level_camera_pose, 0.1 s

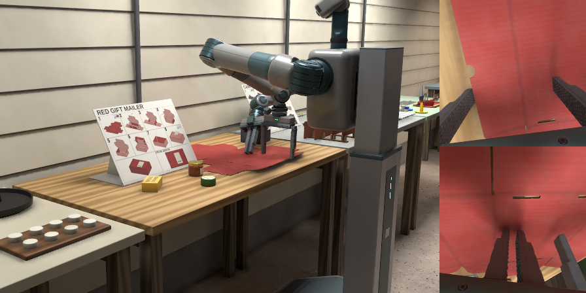R 133 513 2338, -21 76 -62, 80 -23 -55, 11. L 252 503 2243, -2 100 1, -82 -2 57, 128. Base. Camera 534, 0 21 98, 100 0 0
R533628834479576438580477445011 L563626811498600501418498557128 B500500500

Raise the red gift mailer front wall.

R534632834481577439580476445013 L560619813497600502418496557128
